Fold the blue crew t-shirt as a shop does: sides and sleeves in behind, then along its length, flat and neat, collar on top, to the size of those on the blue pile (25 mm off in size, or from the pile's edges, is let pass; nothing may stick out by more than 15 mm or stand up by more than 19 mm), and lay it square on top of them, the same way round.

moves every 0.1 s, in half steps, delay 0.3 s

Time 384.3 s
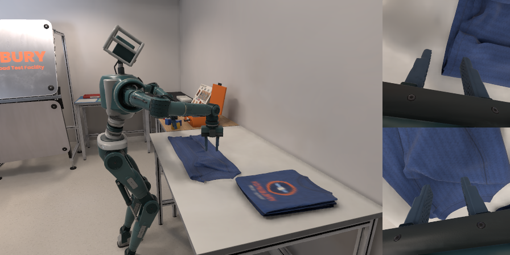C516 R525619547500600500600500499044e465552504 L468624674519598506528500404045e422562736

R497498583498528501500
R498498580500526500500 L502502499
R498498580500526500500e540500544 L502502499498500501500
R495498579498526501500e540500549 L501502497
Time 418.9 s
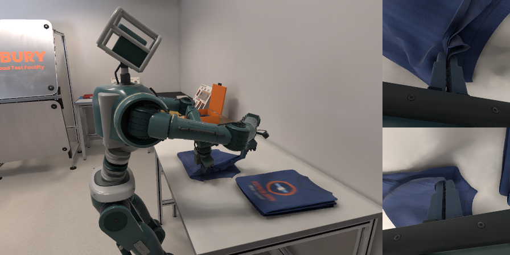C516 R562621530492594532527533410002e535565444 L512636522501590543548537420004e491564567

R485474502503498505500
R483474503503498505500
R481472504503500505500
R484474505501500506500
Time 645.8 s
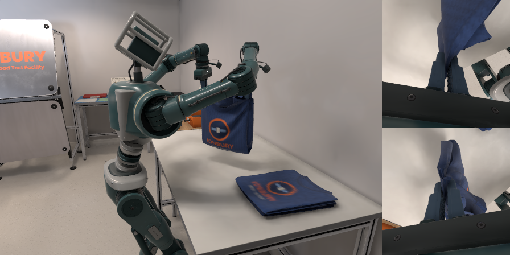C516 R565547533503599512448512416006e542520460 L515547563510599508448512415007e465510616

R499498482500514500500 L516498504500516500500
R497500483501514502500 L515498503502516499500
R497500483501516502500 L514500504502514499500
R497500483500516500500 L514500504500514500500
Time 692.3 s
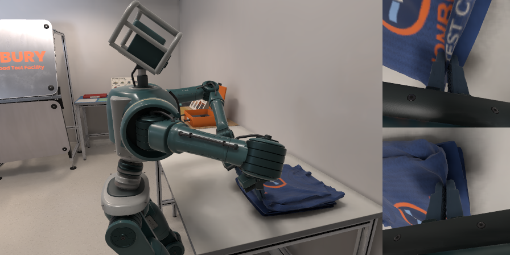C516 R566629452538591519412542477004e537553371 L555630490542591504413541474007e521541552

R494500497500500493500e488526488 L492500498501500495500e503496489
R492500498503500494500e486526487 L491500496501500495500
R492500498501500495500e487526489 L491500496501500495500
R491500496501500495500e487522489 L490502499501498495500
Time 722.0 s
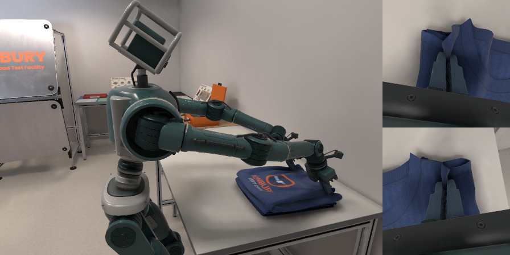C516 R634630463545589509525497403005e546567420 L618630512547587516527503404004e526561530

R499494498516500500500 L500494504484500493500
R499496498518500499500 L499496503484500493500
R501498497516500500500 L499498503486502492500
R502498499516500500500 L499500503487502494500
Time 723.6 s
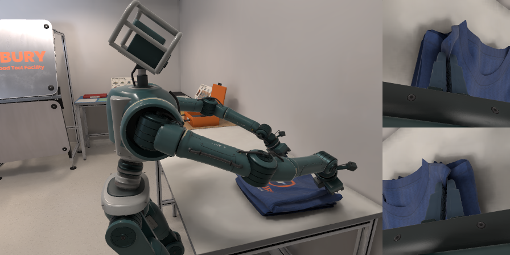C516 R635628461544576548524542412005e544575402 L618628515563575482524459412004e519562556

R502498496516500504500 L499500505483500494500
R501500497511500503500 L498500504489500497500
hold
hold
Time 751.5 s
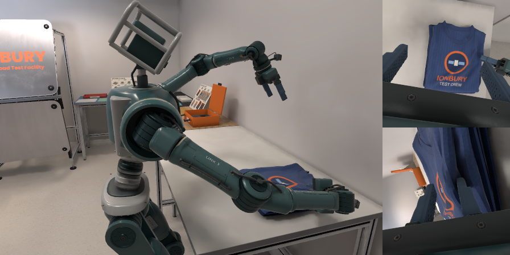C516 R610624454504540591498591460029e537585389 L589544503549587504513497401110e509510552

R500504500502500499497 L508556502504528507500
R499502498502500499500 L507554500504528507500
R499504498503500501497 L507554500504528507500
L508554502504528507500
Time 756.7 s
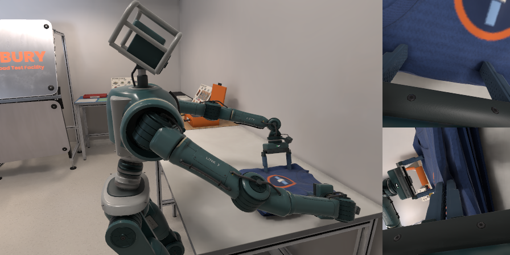C516 R610627453504537593499593463004e537586391 L599629508507594466402500479110e523564542

hold
hold
hold
L499500503
L498500504
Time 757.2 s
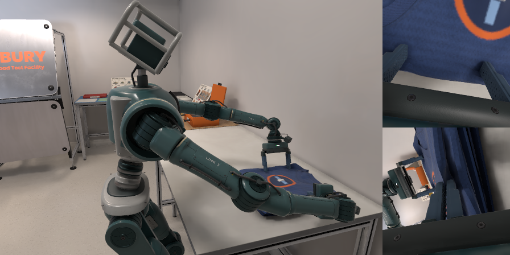C516 R610627453504537593499593463004e537586391 L599629509507594466402500478110e523564543

L499500505
L499500505
L499498505
L499494503
R500502500 L499490503
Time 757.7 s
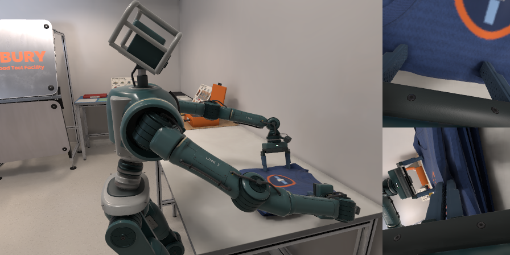C516 R610627453504537593499593463004e537586391 L599629510507594466402500478110e523564544

L498488504
R500504500 L498484504
L498480501
R500504500 L499478498
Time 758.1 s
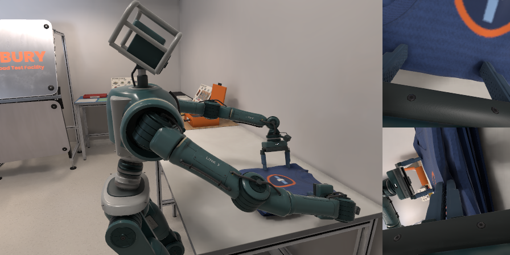C516 R610627453504537593499593463004e537586391 L599628510507594467402500478110e522564545

R500504500 L498478501
L498486501
hold
hold
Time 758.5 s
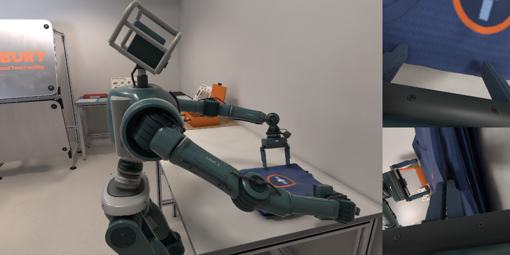C516 R610628453504537593499593463004e537586392 L598623511507594467402500479110e522562547

R501496502500500500522 L499496498
R501492502 L499490498
R502490499 L497486499
R502492499 L497484499
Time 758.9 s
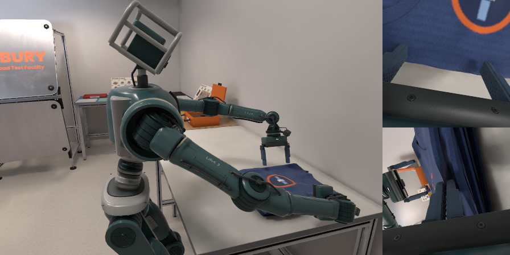C516 R610628453504537593499593463005e537586392 L598622511507594467402500479110e522561548

R500494500 L497482499
R500496500 L497482499500498500500
R499496498 L497480499500496500500
R501496497 L496476498500494500500
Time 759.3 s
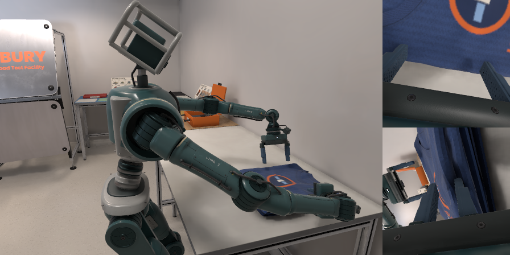C516 R611626453504537593499593463026e537586391 L597618511507594467402500479110e522559550

R502498496 L496470498503488501500
R501498495 L496466498503482501500e496470516
R500498493 L495462496503478501500
R500498488 L496458493504474500500
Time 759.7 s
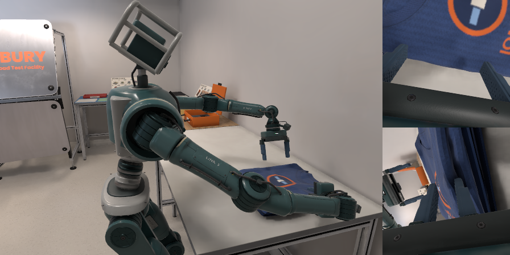C516 R611626452504537593499593463026e537585390 L597613510509594468404500473110e521556552

R502500487 L497456495504470500500
R504498486 L497454495504468500500
R502498487 L496452493502464499500
R502500487 L496450493502462499500
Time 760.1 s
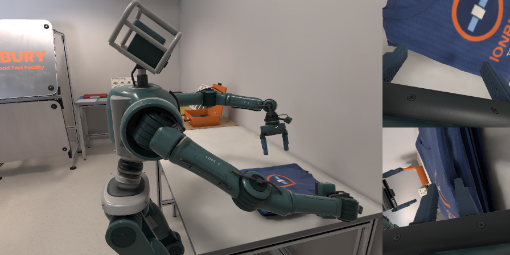C516 R611625451504537593499593463026e537585390 L596605509514595472409501458110e520550555

R502500487 L494450494502462499500
R502500487 L496450493502462496500
R501500486 L496450493501464495500
R500498488 L494450494500464496500
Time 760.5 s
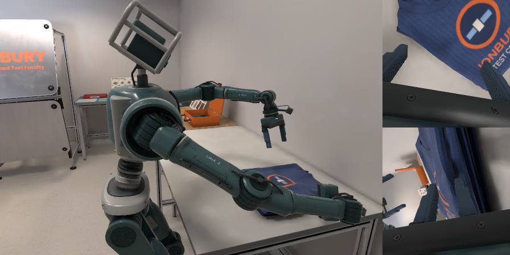C516 R611625447504537593499593463026e537584390 L595593508522595480427503432110e518541558

R501498490 L495450496498466497500
R499500491 L495452496498470497500
R498500492 L495452496497472495500
R496500493 L495454496499474494500
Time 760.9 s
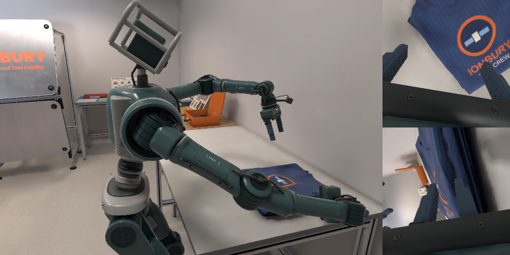C516 R612625445504537593499593463026e537584390 L594584507529595487445505417110e517535558

R495500491500498500500 L494452497499474494500
R493502492 L494452494497474495500
R492500493500496500500 L495452496497474495500
R491500492 L494454497497476495500
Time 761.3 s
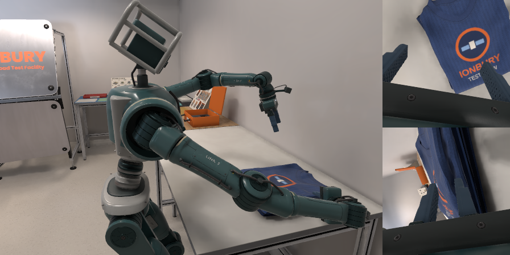C516 R611625443504537593499593463026e537584388 L593574506535593492464506407110e516529558

R489500493500496500500 L493452495496476493500
R488500491498496501500 L493452495496476493500
R488500491500494500500 L495452496496476493500e488466488
R486500492500494500500 L495450496496478493500
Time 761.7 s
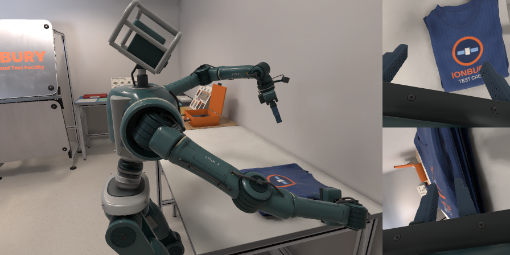C516 R609625442502537593500593463026e536584387 L591563505540592497483505402110e514523557

R484500493500494500500 L494450497495478491500
R483500491500494500500 L494450497493476492500
R483500491500494500500 L494450497493478492500
R482500492500494500500 L494450497495478491500
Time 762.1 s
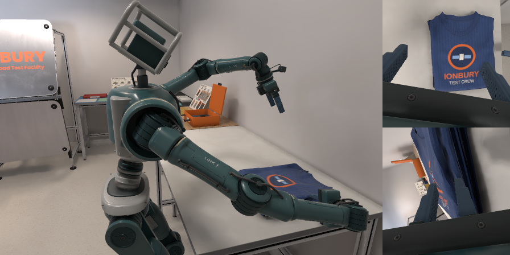C516 R606625439497537593501593463026e535584384 L590551504546589502503501400110e511515554

R482500492500492500500 L494450497495478491500
R483500494501492502500 L494452497493480492500
R491500496 L495470499495488496500
hold
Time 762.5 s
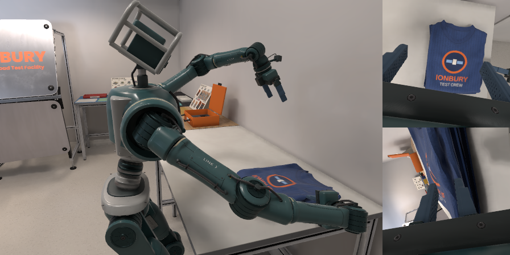C516 R602625438493537593503593463026e534585382 L588542503550586506518497402110e509511553

hold
hold
hold
R488496500502496499534
R477494500502492499500
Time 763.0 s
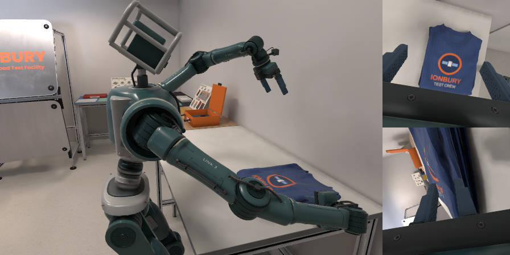C516 R601625437491537592503593463026e533585381 L587537503552585508525494403110e508508551

R472494500502490499500
R472494500503490501500
R475496501501492502500
R479498503501494502500
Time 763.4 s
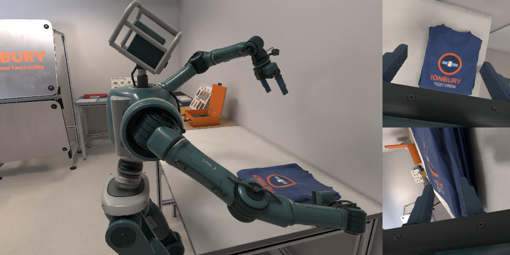C516 R598624437487536592505593464043e532585380 L587537503552585508525494403110e508508551

R480498505503494501500
R481498504503494501500
R484498505
R485498506500498500500
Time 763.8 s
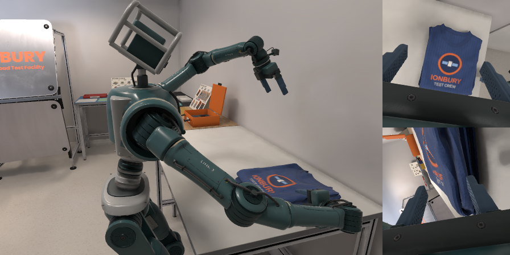C516 R593623438482535592506594466060e530586377 L587537503552585508525494403110e508508551

R486500508
R487504510
R490506510
R490504510
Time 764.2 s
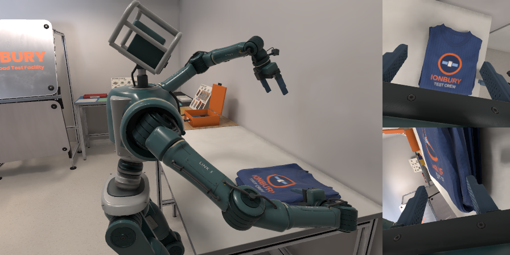C516 R589623439480534592507594466060e528587374 L587537503552585508525494403110e508508551

R490504510
R493504511
R494504510
R497502511
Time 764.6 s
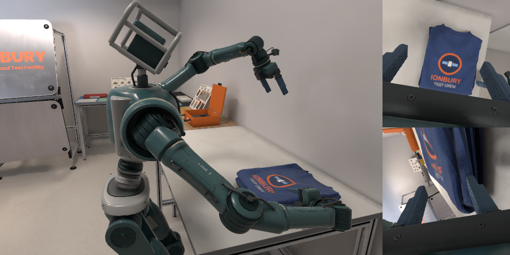C516 R586624441480534592507594466060e527588373 L587537503552585508525494403110e508508551

R499500510
R499500510
R496500509
R496500509
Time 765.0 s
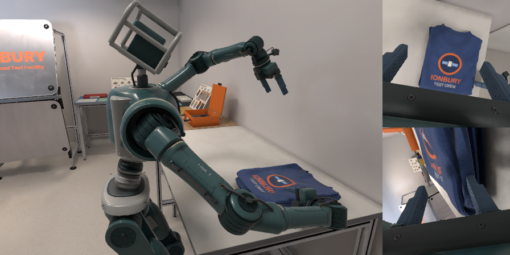C516 R586625443480534592507594466060e526588373 L587537503552585508525494403110e508508551

R496500509
R496502509
R498502508
R498500508
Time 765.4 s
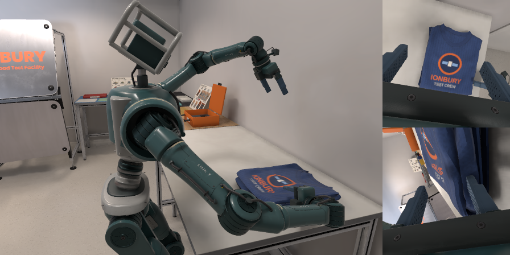C516 R585625446480534592507594466060e526589373 L587537503552585508525494403110e508508551

R497500511
R497500511
R497500511
R498500508
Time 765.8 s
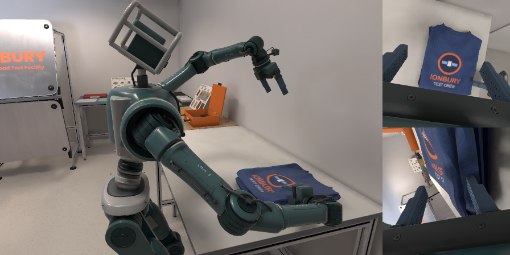C516 R585625447480535592507594466060e526589373 L587537503552585508525494403110e508508551

R498500508
R499500510
R497500511
R496500509
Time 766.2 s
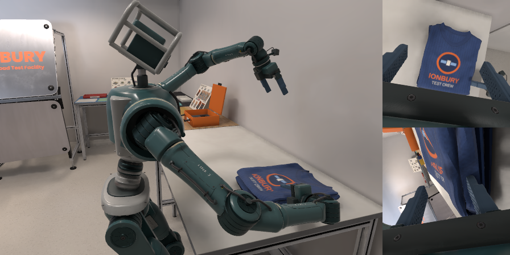C516 R584625449480535592507594466060e526589373 L587537503552585508525494403110e508508551

R498500508
R500500507
R499500505
R499500503
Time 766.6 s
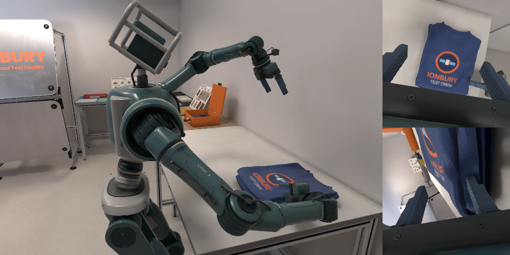C516 R583624451480534592507594466060e526589373 L587537503552585508525494403110e508508551

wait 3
R500498500
R500496500
R500496500
R500496500
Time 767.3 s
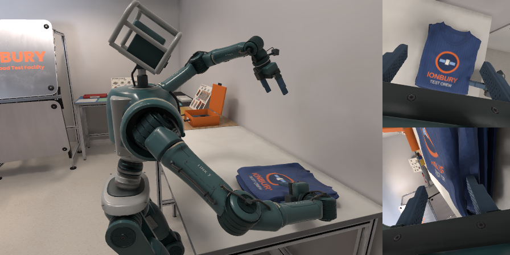C516 R583624452480534592507594466060e526590374 L587537503552585508525494403110e508508551

R500496500
hold
hold
hold
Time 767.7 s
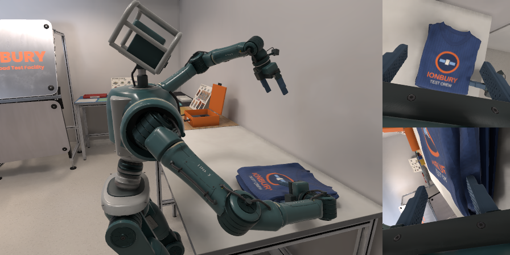C516 R583623451480534592507594466060e526589373 L587537503552585508525494403110e508508551

R499500503
R499500505
R499500505
R499500505
R498500508
R499502510
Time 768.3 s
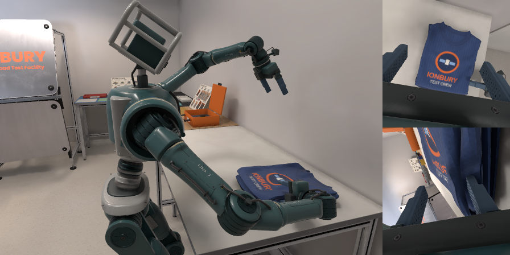C516 R583623452480534592507594466060e526589373 L587537503552585508525494403110e508508551

R498502508
R498500508
hold
hold
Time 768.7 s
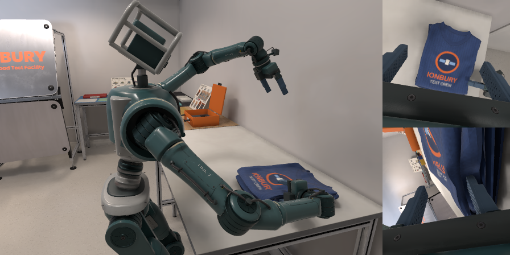C516 R583623454480534592507594466060e526590374 L587537503552585508525494403110e508508551

hold
hold
hold
R501498497
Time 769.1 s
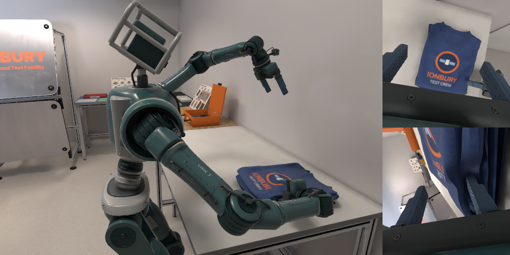C516 R583623455480534592507594466060e526590374 L587537503552585508525494403110e508508551

hold
R502496496
R501496495
R500498493
R500498493
R501498490
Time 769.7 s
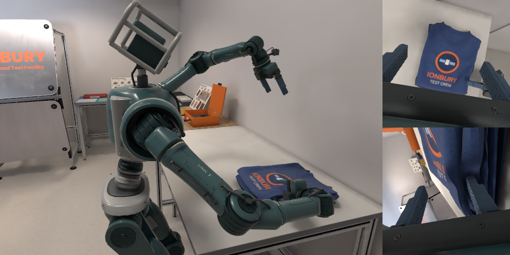C516 R583623454480534592507594466060e526589374 L587537503552585508525494403110e508508551

R502496487
R503498485
R504498484
R503498482
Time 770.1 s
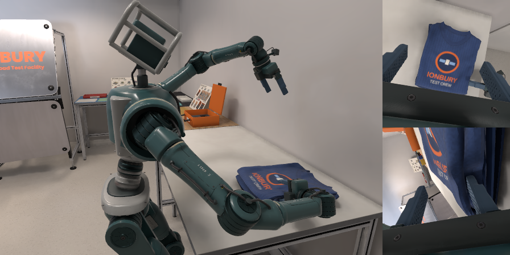C516 R583622452480534592507594466060e526589373 L587537503552585508525494403110e508508551

R503496482
R504498484
R504498484
R506498483
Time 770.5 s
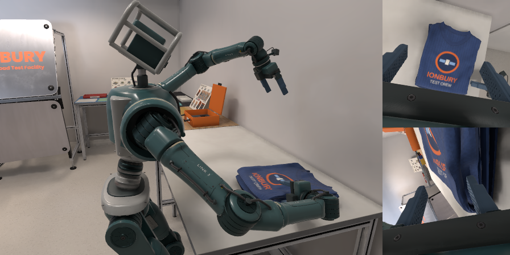C516 R584622449480534592507594466060e526588372 L587537503552585508525494403110e508508551

R506498483
R506498483
R505498481
R507498480
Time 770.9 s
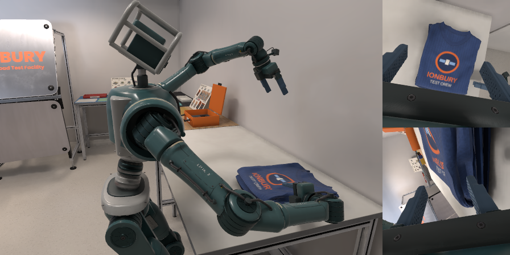C516 R585621444480534592507594466060e526587371 L587537503552585508525494403110e508508551

R507498480
R505498481
R503500489
hold
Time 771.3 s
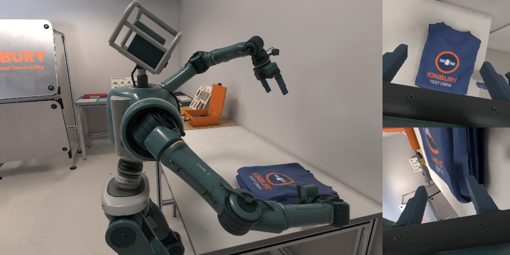C516 R586621441480534592507594467060e526587371 L587537503552585508525494403110e508508551

R500500500
hold
R501498497499500498540
R503484494495502496540
R507468492491504492540
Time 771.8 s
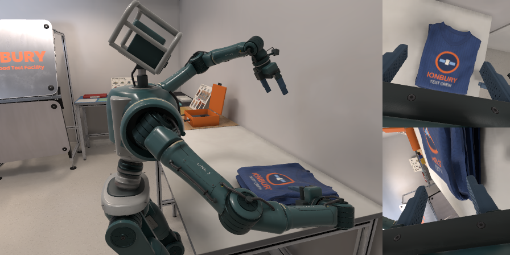C516 R587621438480534592507594467060e526586371 L587537503552585508525494403110e508508551

R508458491488504488537
R510458490486504487500
R509458492487504489500e497464474
R509458495487504489500
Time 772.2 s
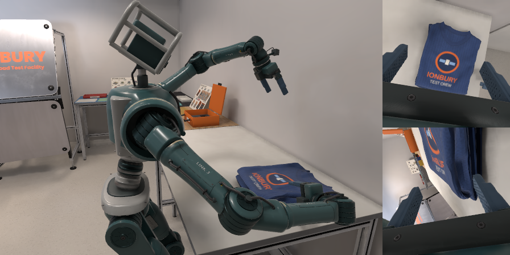C516 R588616437483539590511592462086e525583366 L587537503552585508525494403110e508508551

R509454495487506489500
R510454497486506487500
R511454498486504487500
R510454501484504488500
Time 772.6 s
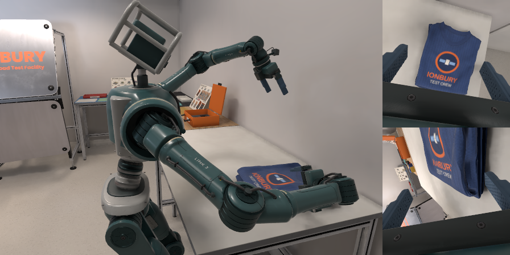C516 R590608435489549587517587453110e525577362 L587537503552585508525494403110e508508551

R508454502484504488500
R509452504486504487500
R508450507486506487500
R508450507484506488500
